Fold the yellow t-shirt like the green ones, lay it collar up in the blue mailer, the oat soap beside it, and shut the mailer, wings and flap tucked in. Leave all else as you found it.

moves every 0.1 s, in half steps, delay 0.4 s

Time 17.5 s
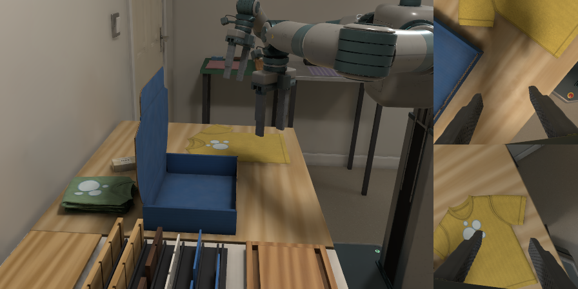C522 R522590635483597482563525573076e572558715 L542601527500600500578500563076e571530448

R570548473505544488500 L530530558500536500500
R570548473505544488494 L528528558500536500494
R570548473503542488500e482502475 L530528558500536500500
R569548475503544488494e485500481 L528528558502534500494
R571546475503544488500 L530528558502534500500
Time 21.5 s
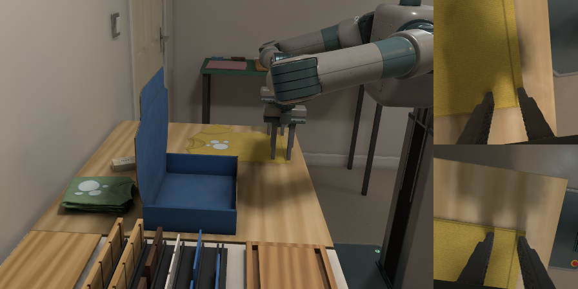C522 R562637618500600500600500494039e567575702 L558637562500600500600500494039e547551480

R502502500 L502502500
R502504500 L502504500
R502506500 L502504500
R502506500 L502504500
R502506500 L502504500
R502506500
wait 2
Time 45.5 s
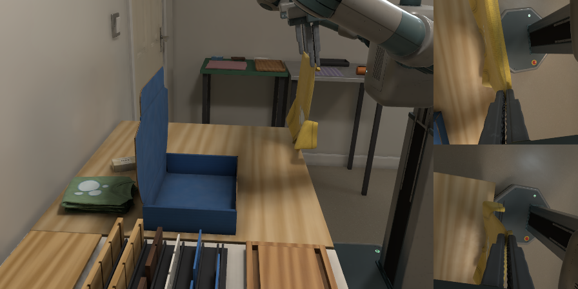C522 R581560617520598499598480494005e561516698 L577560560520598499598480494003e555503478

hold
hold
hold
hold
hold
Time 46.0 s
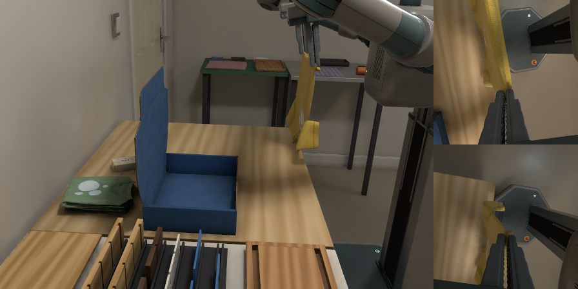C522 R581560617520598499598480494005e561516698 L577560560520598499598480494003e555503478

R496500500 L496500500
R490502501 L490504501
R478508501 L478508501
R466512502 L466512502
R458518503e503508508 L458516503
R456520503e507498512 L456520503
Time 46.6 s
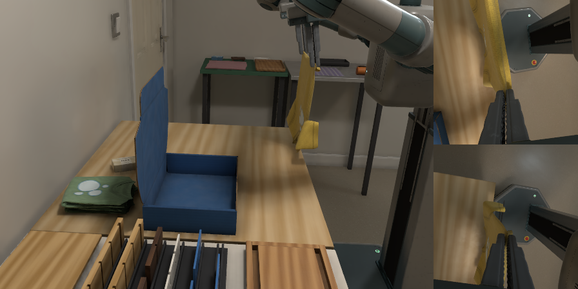C522 R580560617520598499598480494005e561516698 L577560560520598499598480494003e555503478

R456524505e507498510 L456524503
R458526505 L458528503
R458530505 L458530503
R458532503 L458532503
R458532503500500502500 L458534503
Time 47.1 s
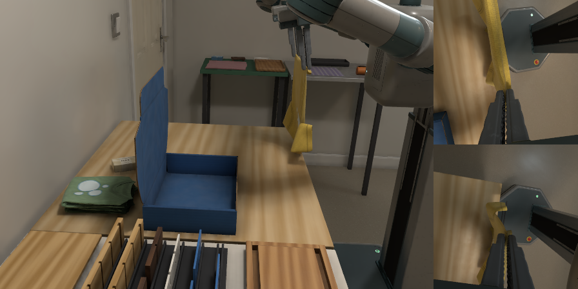C522 R573563617520598499598480494005e561518699 L570563561520598499598480494003e553507478

R460534503 L460534503500500502500e492522505
R460534503500500504500 L462534503500500504500
R462536503 L462534503
R462536503500500506500 L462534503500500504500
R462536503 L460536503500500504500
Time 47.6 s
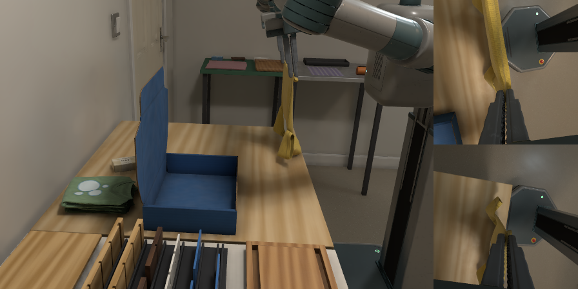C522 R564569618520598499598480494005e561521700 L561569561520598499598480494003e551513478

R462536503500500506500 L462538503500500504500
R462536503 L462538503500500506500
R462536503500500504500 L462536503
R462536503500500504500 L462536503500500504500
R462538503500500504500 L462536503500500504500
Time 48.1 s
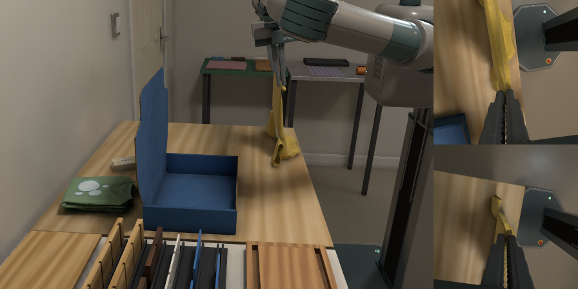C522 R556577619518598499598482494005e560527700 L553577562518598499598482494003e550517479

R462538503500500506500 L462536503500500504500
R462538503 L462536503500500504500
R462536503500500504500 L462536503500500506500
R462534503500500504500 L462536503
R462536503500500506500 L462538503500500506500
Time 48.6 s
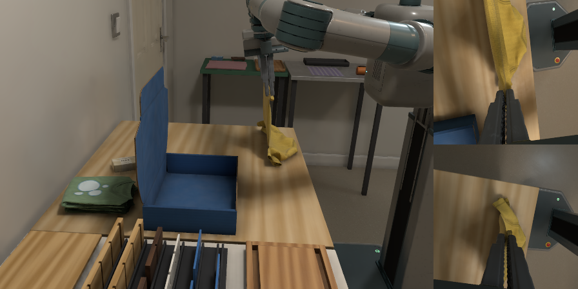C522 R548584619516599499599484494005e559532700 L544584562516599499599484494003e548522480

R462536503 L462536503e493518511
R462536503 L462536503500500504500
R462536503500500504500 L462536503500500504500
R462538505500500504500 L462536503500500504500
R462538505500500506500 L462536503500500506500
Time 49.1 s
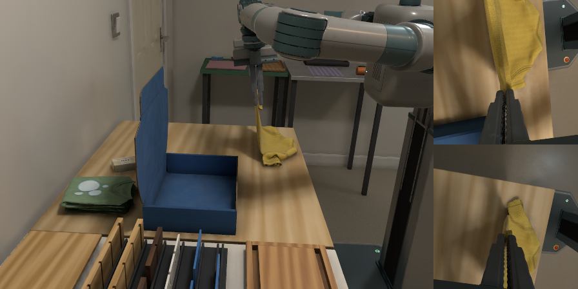C522 R540592620513599500599487494005e558537699 L536592563513599499599487494003e547527481

R462536503 L462536503
R462536503500500506500 L462538503500500506500
R462536503500500506500 L462538503
R462538503500500506500 L462538503500500506500
R464538502500500506500e495514490 L462538503
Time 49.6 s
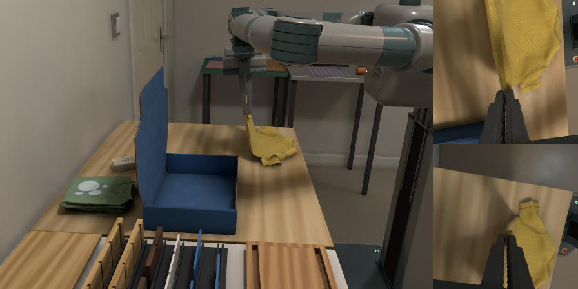C522 R531600620511599500599489494005e558541698 L528600564511599499599489494003e546531483

R464538502 L462536503500500506500
R464536502500500506500 L462536503500500506500
R462536503 L464536502500500506500
R462538503500500506500 L464538502500500506500
R462538505 L462538503500500506500e493516516
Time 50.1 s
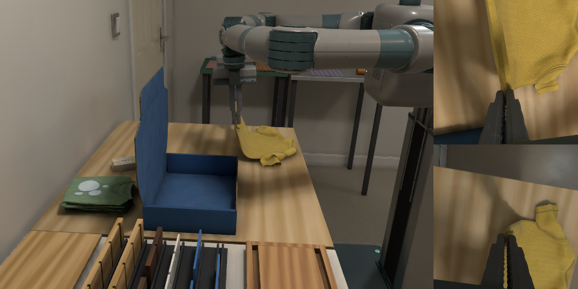C522 R523608621508600500600492494005e557545696 L520608564508600499600492494003e544536485

R462536503500500506500 L462538503500500506500
R462536503 L462536503
R464536502500500506500 L462536503500500506500
R464538502500500506500 L462536503
R462538503500500506500 L462536503500500506500
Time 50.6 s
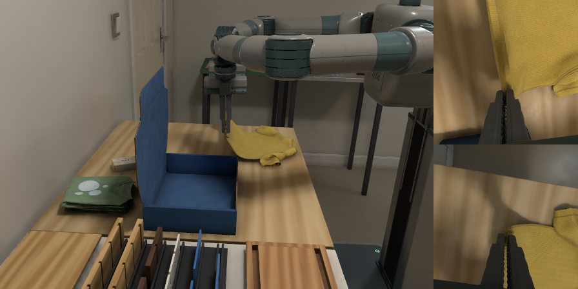C522 R515616621505600500600495494005e556548694 L512616565504600500600496494003e543540487

R462536503 L462536503
R460534503500500504500 L462536503500500504500
R460532503 L460534503
R460532503 L460532501
R460530503 L460530503
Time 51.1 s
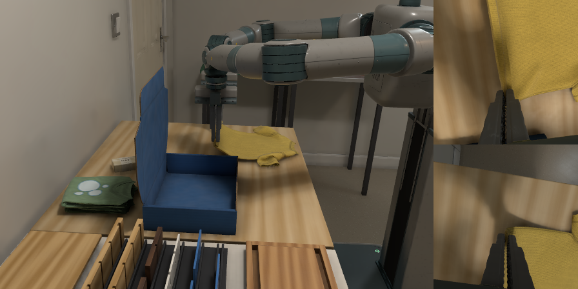C522 R507624622502600501600498494005e555553691 L504624565502600500600498494003e542544491

R462528503 L462528503
R470522502 L468522502
R478516503 L478514501
L490508501
hold
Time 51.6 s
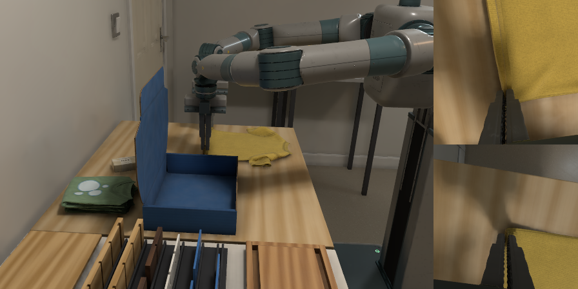C522 R499631622501600501600500494005e553556686 L495631566501600500600499494003e541549495

L500500500500500502500
hold
hold
R496500500500500500540 L498498500500500500540
R492500501500500500540 L492500501500500500540
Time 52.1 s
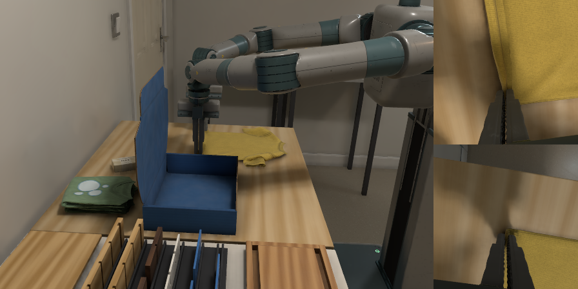C522 R494635623500600501600500494005e553558684 L491635566500600500600500494003e540551498

R490500501500500500530 L490500501500500500529
R488498501 L488498501
R490498501 L490498501
R490496501 L490496501
hold
hold
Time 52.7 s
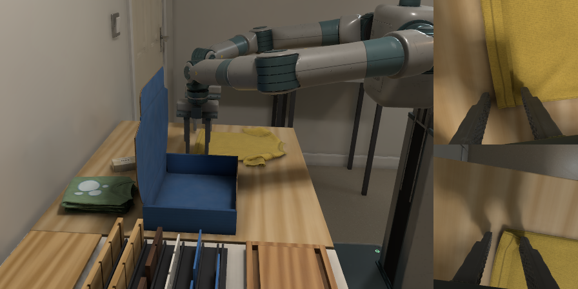C522 R493635623500600501600500494050e552558683 L489635566500600500600500494050e540551499

hold
hold
R502502500 L502500500
R502504500 L502504502
R504512500 L502512502
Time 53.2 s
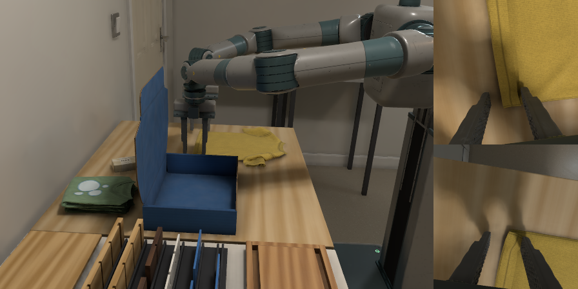C522 R491635623500600501600500494050e552558681 L487635566500600500600500494050e540552500

R502516500 L502516502
R496514500 L496514502
R488508501 L490508503e497502518
R482502501 L482502503
R478502501 L478500501
R476502502 L476500502
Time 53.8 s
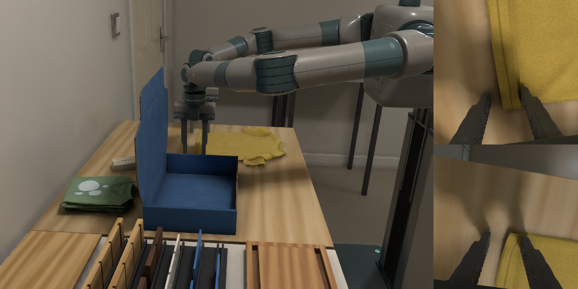C522 R491637623500600501600500494050e552559681 L487637566500600500600500494050e540553501

R476502504 L476500502
R474502504500500504500 L474498502500500502500
R474500504500500506500 L474498502500500506500
R472500502501500512500 L472498502501500510500
R470498502501500516500 L472496502501500516500
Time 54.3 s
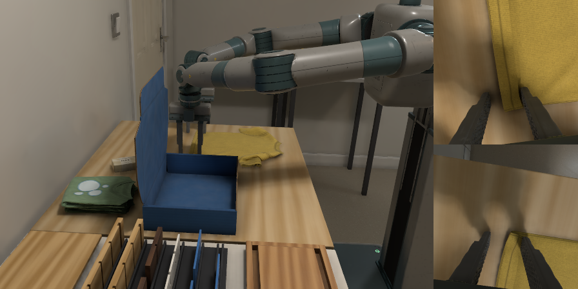C522 R487638623501600501600499494050e551559678 L483638567500600500600500494050e539553504

R470498502501500520500 L470496502501500520500
R468498504501500522500 L470494502501500522500
R468498504501500522500 L470494502501500520500
R468496504501500522500 L470494502501500520500
R470494504501500520500 L472492502501500520500
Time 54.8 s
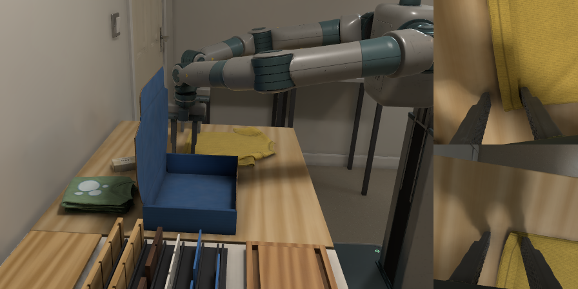C522 R481637623495600501600505494050e550558676 L477637567495600500600505494050e539553506

R474492502501500520500 L474490502501500520500
R478488501501500518500 L478484501501500518500
R482482501501500516500 L482482501501500514500
R486482503501500512500 L486480501501500510500
R492484503501500508500 L492484501501500508500
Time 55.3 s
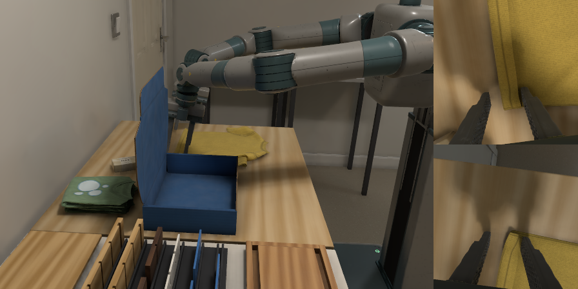C522 R475636624482598502598518494050e551558678 L471636568481598501598519494050e539552504

R496490500
hold
hold
hold
hold
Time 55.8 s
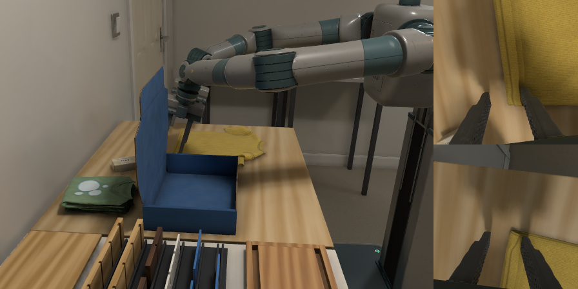C522 R471634624473596502596527494050e551557680 L468633568473596502596527494050e539551502

R502496500500500504500 L500496500500500502500
R500494500500500506500 L498494500500500504500
R494490500501500510500 L494490500501500510500e500492498
R490488501501500514500 L490488501501500514500
R486486501501500516500 L486484501501500518500
R484484501501500518500 L484484501501500518500
R482484503499500518500 L482484503501500518500
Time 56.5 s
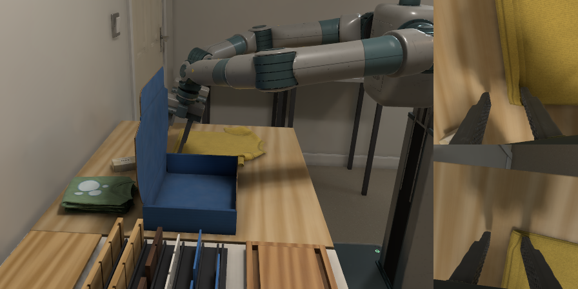C522 R471633624471596502596529495050e551557681 L467633568471596502596529494050e539551502

R484486501499500518500 L482486501501500518500
R486488501501500514500 L486488501501500514500
R490492499501500510500 L490490501501500510500
R494494500
R500496500500500504500
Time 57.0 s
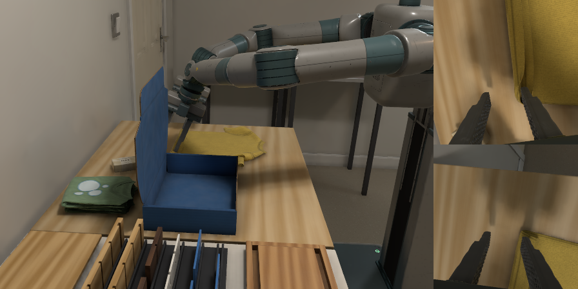C522 R468631624461592503592539495050e552556683 L464631568461592502592539494050e540549499

L502498500500500502500
hold
hold
R502498500
hold
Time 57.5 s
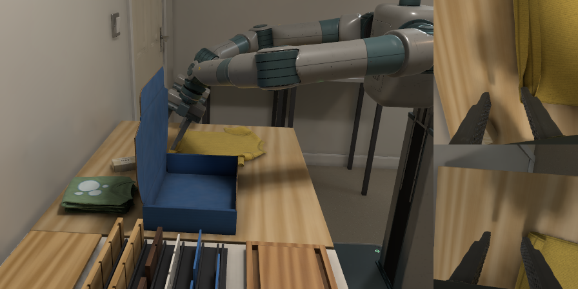C522 R465630624455589503589545495050e553557684 L462629568455589503589545494050e540549498

L500498500500500502500
L496498500500500504500
L490498501500500506500
L486498501501500508500
L482498501501500510500
L482500501501500512500
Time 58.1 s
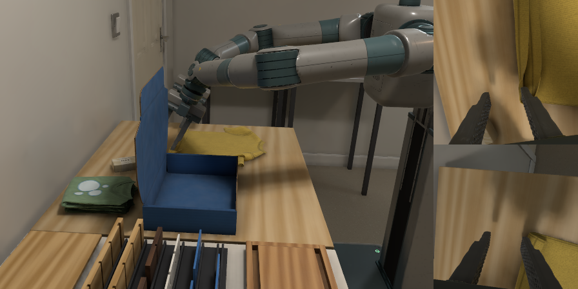C522 R465630624455589503589545495050e553557685 L462629568454589503589546494050e540549498

L482502501501500512500
L484504501501500510500
L484506501501500510500
L486506501501500508500
L490504501500500506500
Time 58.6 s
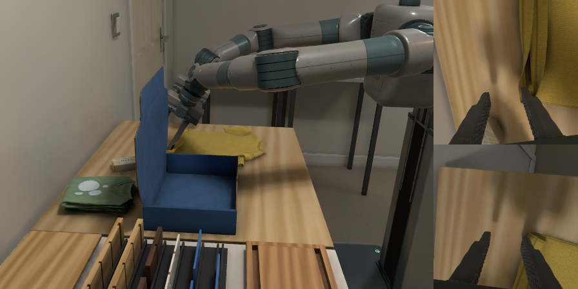C522 R465630624455589503589545495050e553557685 L458630568449586503586551495050e540550498

L494502500
hold
L500498500500500502500
hold
hold
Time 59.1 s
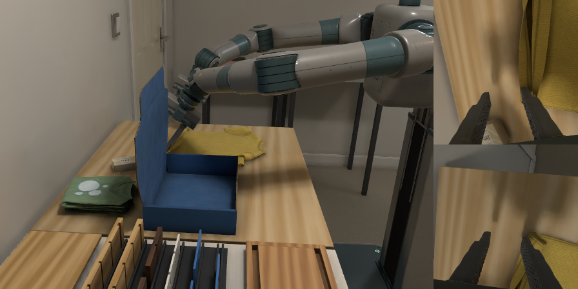C522 R465630624455589503589545495050e553557685 L455631569444583503583556495050e540552499

hold
hold
hold
hold
R506498500
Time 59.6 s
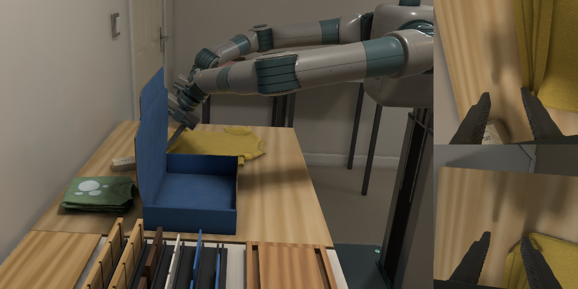C522 R465630624455589503589545495050e553557685 L455631569443582503582557495050e540553499

R510498499500500498500
R516498501500500496500
R522496501
R528496500500500496500
R530496500500500494500
R532496500500500494500
R532496500500500494500
R532500498499500492500
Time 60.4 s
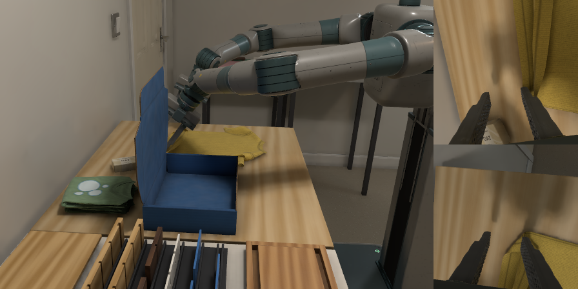C522 R468629624456590503590544495050e553556685 L454631569443582503582557495050e540553499

R530502496499500492500
R526506492499500492500
R521512489499500490500
R519516485499500490500
R517518485499500488500
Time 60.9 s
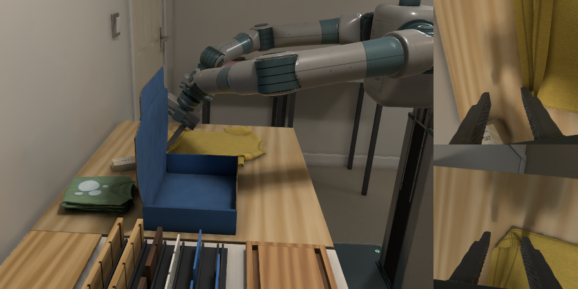C522 R474629624460592503591540495050e554556688 L455631569443582503582557495050e540553499

R511520485499500490500
R503520488499500492500
R495518490500500494500
R487514493
R482506495500500498500
